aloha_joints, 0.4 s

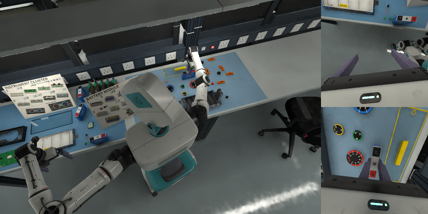R joints 63 44 -32 35 -132 94 -96, 540 -567 823, 0 1 -100, 97 -24 0, 26. L joints 47 119 -44 106 111 -92 -5, 255 563 1021, 0 0 -100, 0 -100 0, 128. Torso joints 335. Base. Camera -214 128 2004, 43 -22 -87, -50 -86 -3
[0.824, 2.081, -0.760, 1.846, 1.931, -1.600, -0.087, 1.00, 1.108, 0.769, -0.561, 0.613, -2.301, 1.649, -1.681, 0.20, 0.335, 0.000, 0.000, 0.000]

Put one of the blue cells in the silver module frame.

[0.827, 2.084, -0.765, 1.846, 1.932, -1.597, -0.091, 1.00, 1.028, 0.839, -0.520, 0.787, -2.261, 1.716, -1.541, 0.11, 0.335, 0.000, 0.000, 0.000]
